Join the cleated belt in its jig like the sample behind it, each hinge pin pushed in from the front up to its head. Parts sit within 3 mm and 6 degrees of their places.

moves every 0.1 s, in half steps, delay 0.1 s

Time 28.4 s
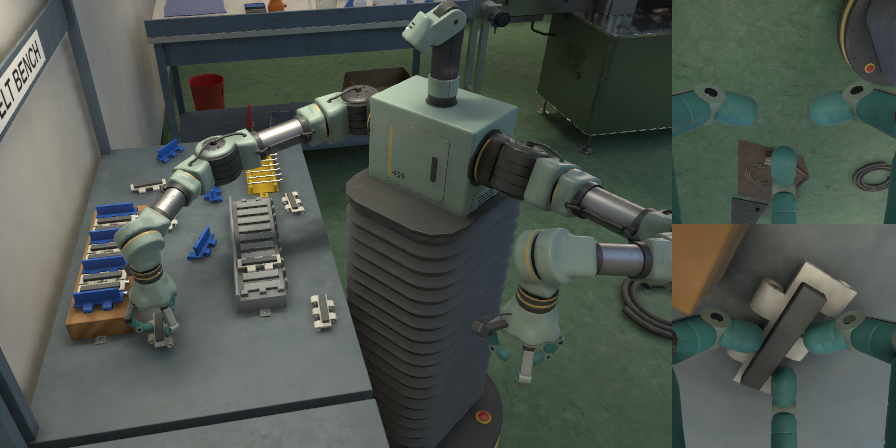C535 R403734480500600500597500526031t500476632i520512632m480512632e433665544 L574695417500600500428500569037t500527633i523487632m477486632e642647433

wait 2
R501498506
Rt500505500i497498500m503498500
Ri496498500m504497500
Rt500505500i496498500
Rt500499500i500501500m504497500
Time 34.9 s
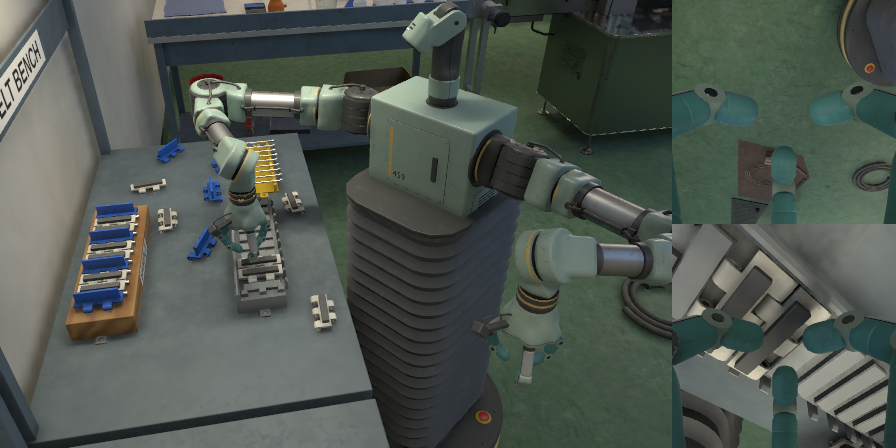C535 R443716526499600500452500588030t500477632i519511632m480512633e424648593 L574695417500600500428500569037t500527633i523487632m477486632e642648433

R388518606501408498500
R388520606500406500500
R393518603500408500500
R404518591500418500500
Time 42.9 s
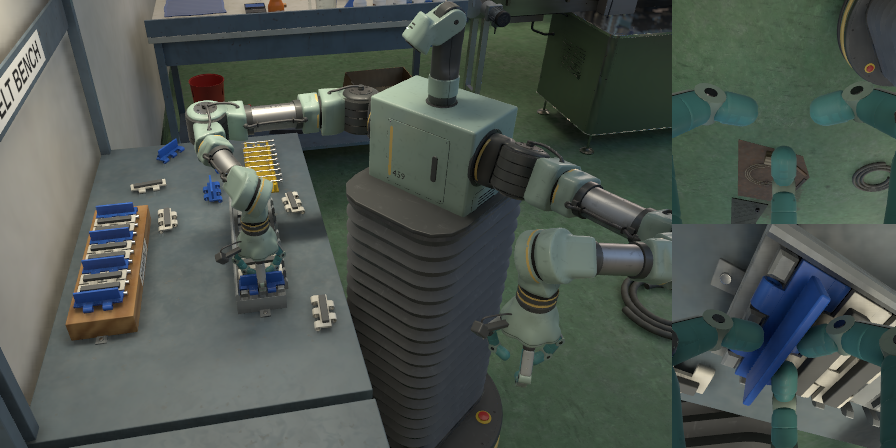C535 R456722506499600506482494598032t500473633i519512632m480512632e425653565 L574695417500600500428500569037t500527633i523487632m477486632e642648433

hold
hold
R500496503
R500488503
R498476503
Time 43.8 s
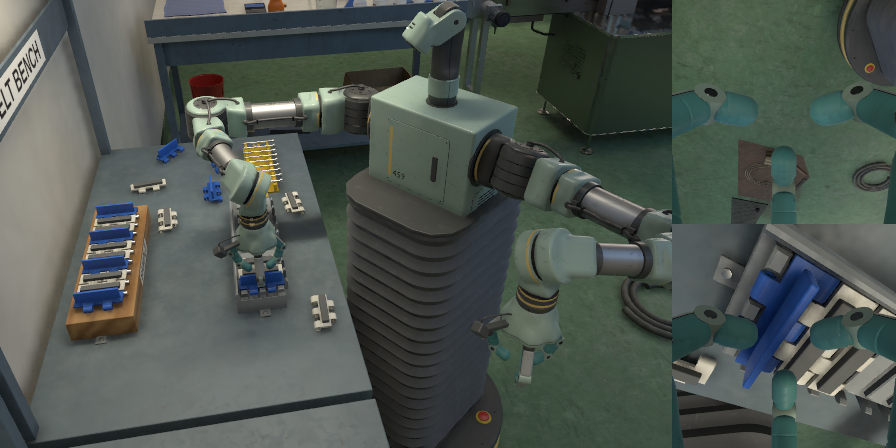C535 R454716507499600506482494598038t500473633i523513632m477514633e425649568 L574695417500600500428500569037t500527633i523487632m477486632e642648433

R400446566496490499500
R381454579496488499500
R369460588496488499500
R367464588496486499500
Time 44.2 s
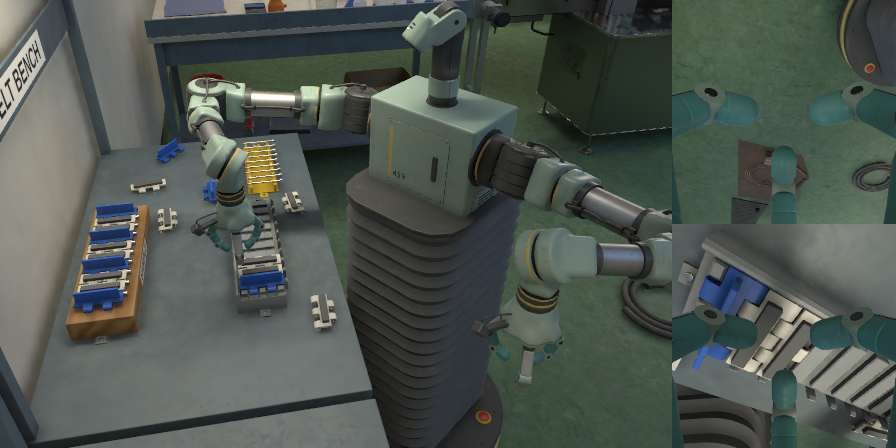C535 R438707517500600503477497597038t500473633i523513632m477514633e424643587 L574695417500600500428500569037t500527633i523487632m477486632e642648433

R376468583496488499500
R390470573496488499500
R414476556497490500500
R439482543
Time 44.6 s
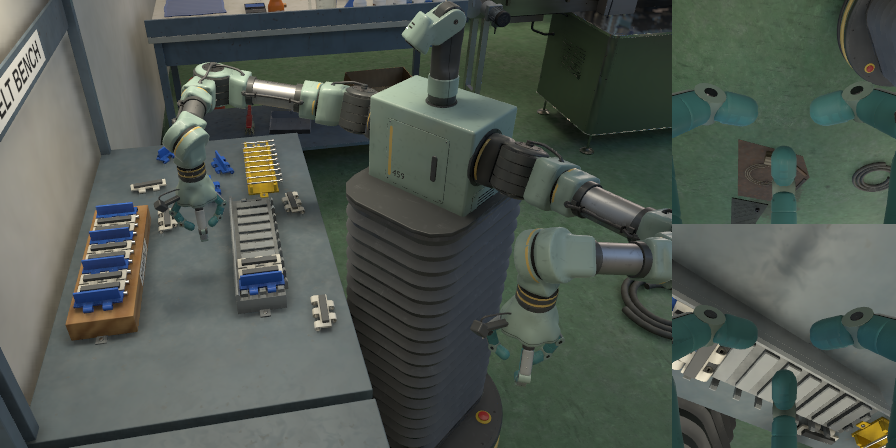C535 R419703529500600501471499596038t500473633i523513632m477514633e425642599 L574695417500600500428500569037t500527633i523487632m477486632e642648433

R466490523
R485494511
hold
hold
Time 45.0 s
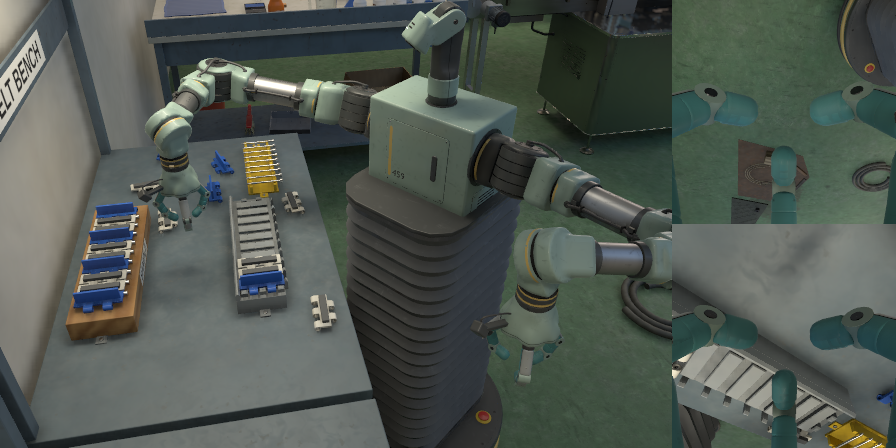C535 R411701534500600500468500595038t500473633i523513633m477514633e426641603 L574695417500600500428500569037t500527633i523487632m477486632e642648433

hold
hold
B497496500
B491488500
B485479500
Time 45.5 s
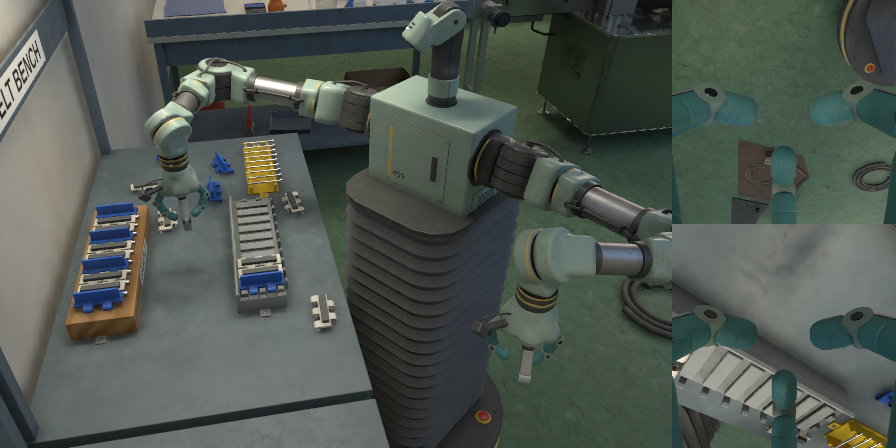C535 R411701534500600501468499595038t500473633i523513633m477514633e426641603 L574695417500600500428500569037t500527633i523487632m477486632e642648433

B479471500
B473463500
B468457500
B465452500
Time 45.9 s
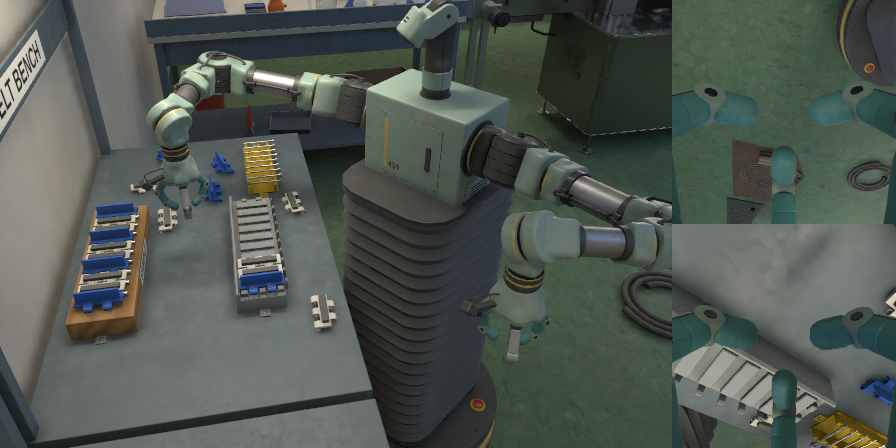C535 R408701551500600501468499595038t500473633i523513632m477514633e422641624 L571695434500600500428500569037t500527633i523487632m477486632e639647453

B463448499
B461446499
B459445500
B459444500
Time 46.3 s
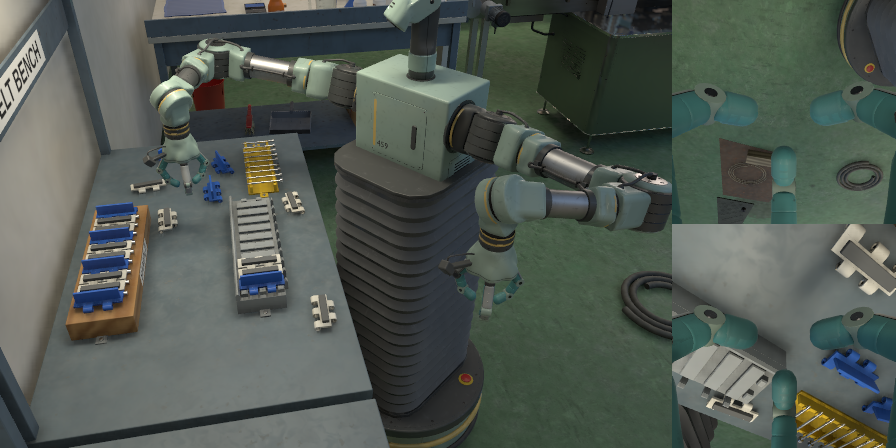C535 R404701574500600501468500595038t500473633i523513632m477514633e419641644 L567695457500600500428500569037t500527633i523487632m477486632e635648473

B460445500
B462449499
B466453499
B470458500
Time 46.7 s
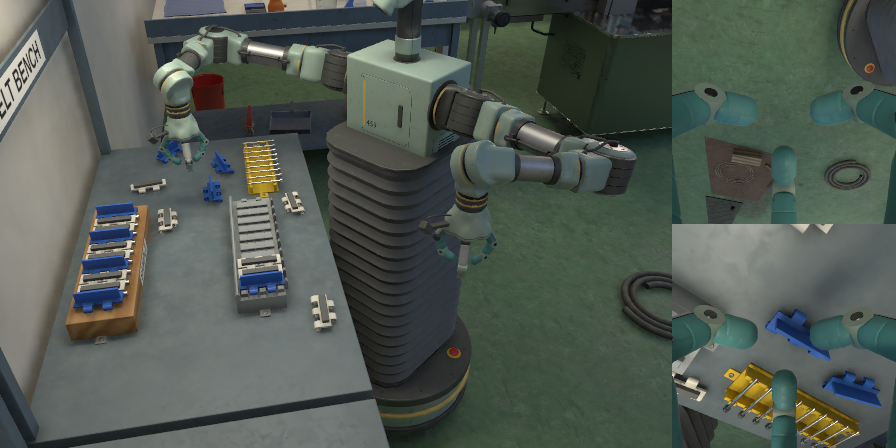C535 R398701607500600500468500595038t500473633i523513632m477514633e413641678 L561695489500600500428500569037t500527633i523487632m477486632e628648507

B475465500
B480473500
R505496496500500500500 B486481500
B492489500
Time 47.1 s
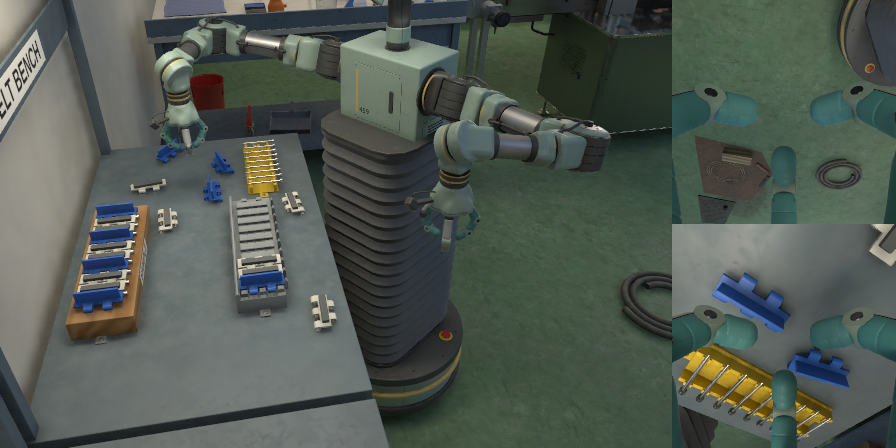C535 R395701622500600500468500595038t500473633i523513633m477514633e410641690 L558695505500600500428500569037t500527633i523487632m477487632e626648520

hold
hold
hold
hold
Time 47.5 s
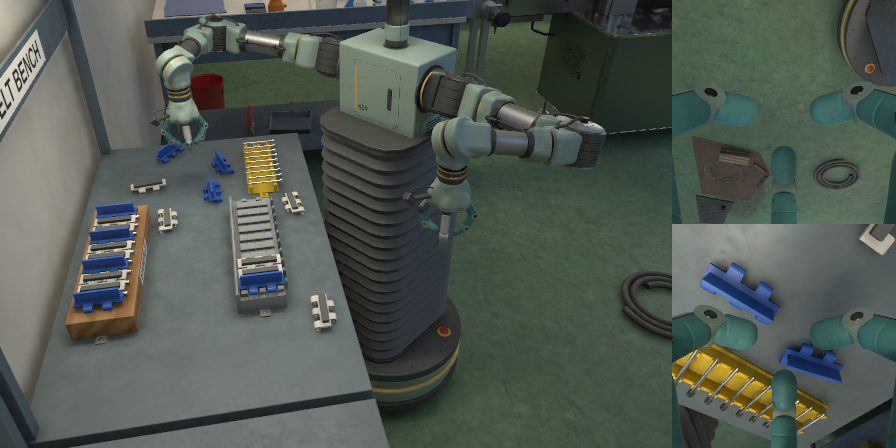C535 R395701625500600500468500595038t500473633i523513633m477514633e410641693 L557695507500600500428500569037t500527633i523487632m477487632e625648523

hold
hold
hold
hold
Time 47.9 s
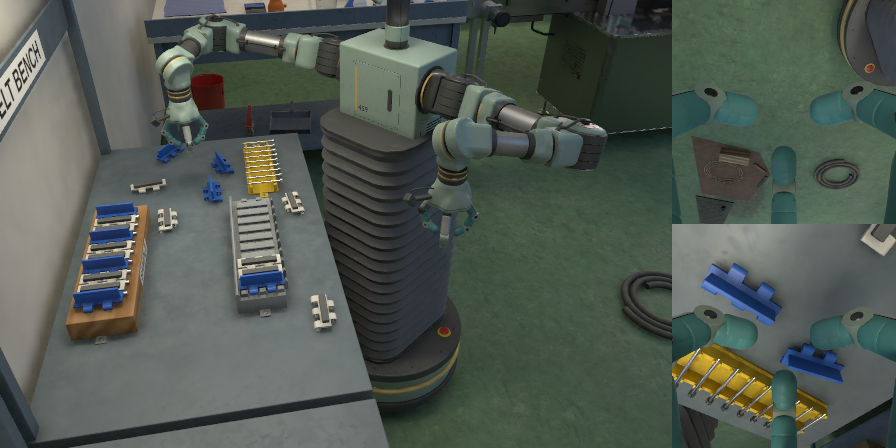C535 R395701625500600500468500595038t500473633i523513632m477514633e410641694 L558695508500600500428500569037t500527633i523487632m477487632e626648523

hold
hold
hold
hold
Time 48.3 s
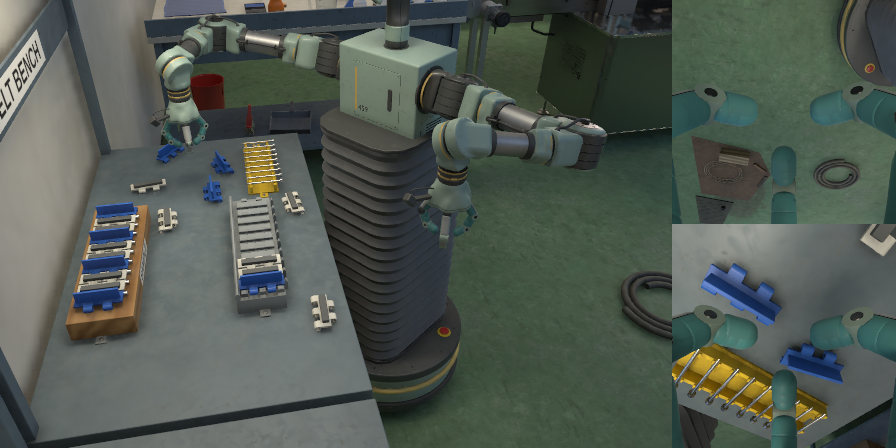C535 R395701625500600500468500595038t500473633i523513633m477514633e410641694 L558695507500600500428500569037t500527633i523487632m477487632e625648523

R486508505
R465522507
R435542512
R412558515
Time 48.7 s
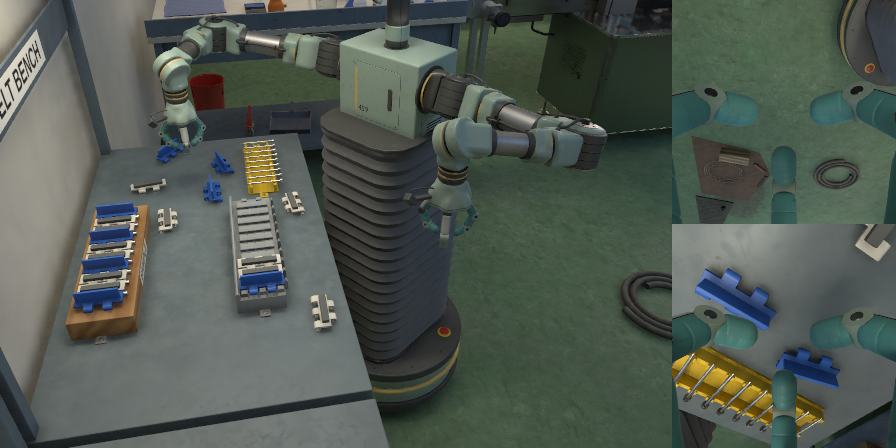C535 R390704625501600500468500595038t500473633i523513632m477514633e410643693 L558695507500600500428500569037t500527633i523487632m477487632e625648523

R390572519
R379580521
R380580522
R391572520
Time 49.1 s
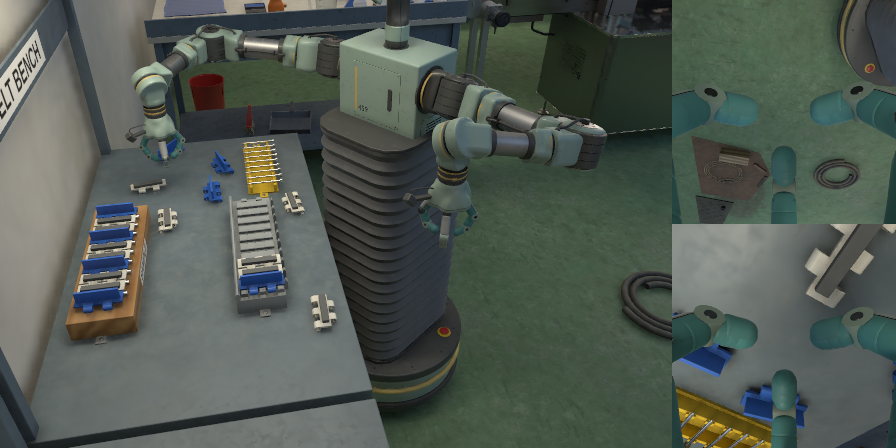C535 R373715628501600500468500595038t500473633i523513632m477514633e408647689 L558695507500600500428500569037t500527633i523487632m477487632e625648523

R417554516
R440536511
R468518506
hold
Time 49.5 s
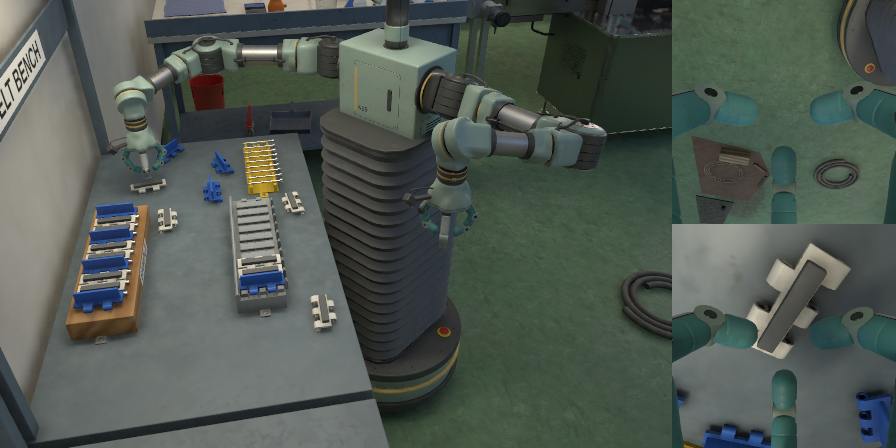C535 R358725630501600500468500595038t500473633i523513632m477514633e407654680 L557695507500600500428500569037t500527633i523487632m477487632e626648523

R499500502
R502498501499500502500
hold
hold
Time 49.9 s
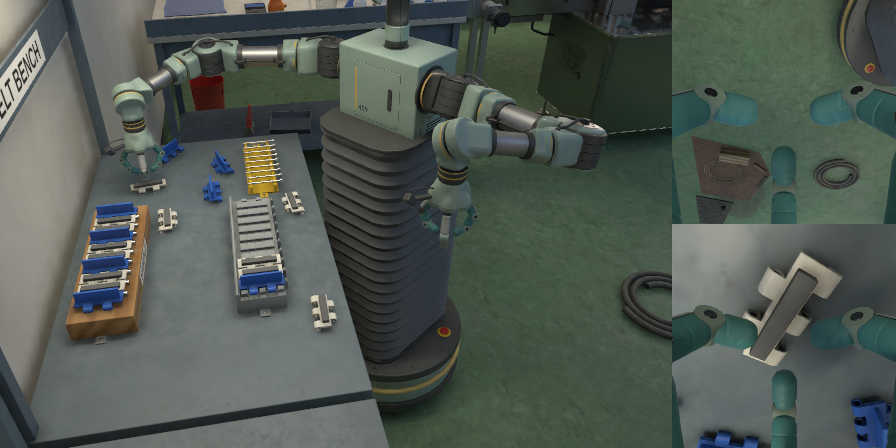C535 R358725630500600500468500595038t500473633i523513632m477514633e407654679 L558695507500600500428500569037t500527633i523487632m477487632e626648523

R503508502t500502499i499499499m501499499
R503520502500498500500t500505498i496498498m504497498
R502532504t500502500i499500500m501499500
R502538504t500502499i497498499m503498499
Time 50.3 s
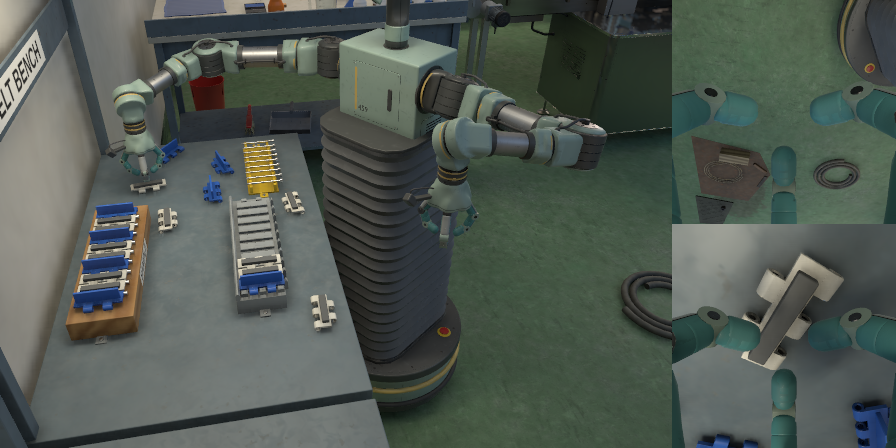C535 R358727630500600500468500595033t500476632i521512631m479512631e407655680 L558695507500600500428500569037t500527633i523487632m477486632e626648523

R502536504t500503499i495497498m505497498
R502530504t500499500i500500501m501500500
R500518503499500502500t500501500i498499500m502499500
Rt500498501i502501502m497502502
